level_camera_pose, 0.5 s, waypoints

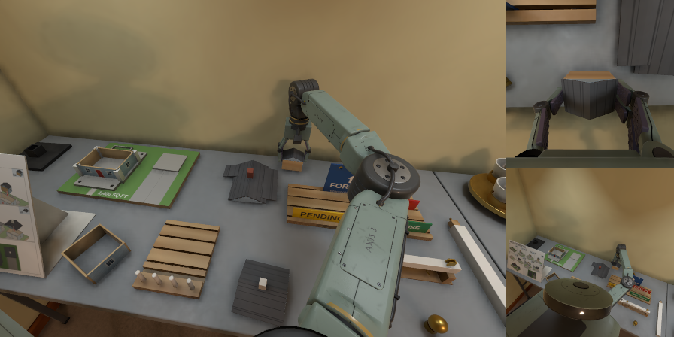R 149 507 627, 0 100 0, -99 0 17, 78. Base. Camera 1318, 0 67 74, 100 0 0
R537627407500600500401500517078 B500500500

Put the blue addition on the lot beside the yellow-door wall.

R516594399500600501401500517069 B500501500
